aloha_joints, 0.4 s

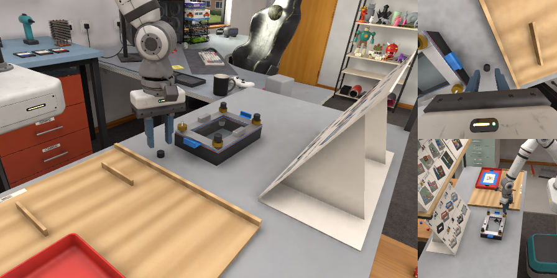R joints -26 37 114 0 28 54, 494 209 46, 0 0 -100, -47 -88 0, 34. Torso joints 569. Base. Camera 881 -238 369, -44 77 -47, 85 52 6
[-0.448, 0.645, 1.998, 0.006, 0.495, 0.935, 0.30, 0.569, 0.000, 0.000, 0.000]

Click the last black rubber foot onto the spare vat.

[-0.450, 0.667, 1.993, 0.006, 0.478, 0.937, 0.30, 0.569, 0.000, 0.000, 0.000]
